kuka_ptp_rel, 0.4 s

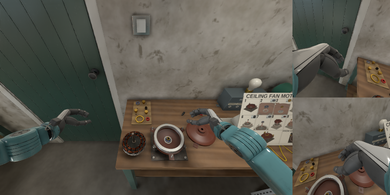R joints 0 42 -13 135 13 -59 95, 458 -214 202, 44 62 -65, 82 -57 0, 32, tips 15 23 124, 21 70 125, 5 70 125. L joints 27 81 -53 131 1 -39 142, 457 279 202, 43 -63 -65, -82 -57 0, 32, tips 15 -23 124, 21 -70 125, 5 -71 125. Torso joints 350. Base. Head 0 43. Camera 137 -1 631, 73 0 -68, 0 -100 0

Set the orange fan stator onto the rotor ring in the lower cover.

R: PTP_REL {A1 -4.29, A2 -8.23, A3 -4.65, A4 -1.84, A5 -6.94, A6 9.99, A7 -0.33}
R: GRIP(33.9)
R: SET_thumb({thumb_x 0.1, thumb_y -1.1, thumb_z 0.0})
R: SET_index({index_x 0.0, index_y 0.9, index_z 0.0})
L: PTP_REL {A1 -7.81, A2 -6.36, A3 1.76, A4 -5.91, A5 -15.90, A6 13.42, A7 9.85}
L: GRIP(34.1)
L: SET_thumb({thumb_x -0.2, thumb_y 1.1, thumb_z 0.0})
L: SET_index({index_x 1.6, index_y -0.5, index_z -0.1})
SET_base({forward 0.0, left 0.3, turn_left 0.00})
